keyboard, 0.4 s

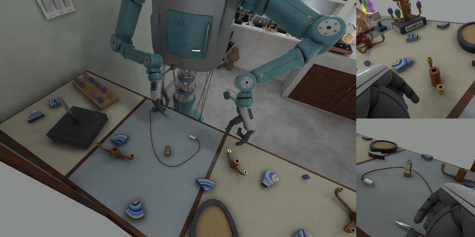R -24 564 520, 47 87 -17, -35 0 -94, 7, tips 18 31 106, 18 63 108, 6 43 74. L 252 541 350, -37 91 -21, -65 -9 76, 25, tips 15 -19 124, 15 -75 125, 7 -44 74. Base. Camera 1415, 4 77 63, 100 -6 0

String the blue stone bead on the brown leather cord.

L> d74 s42 k2 q17 l1 x1
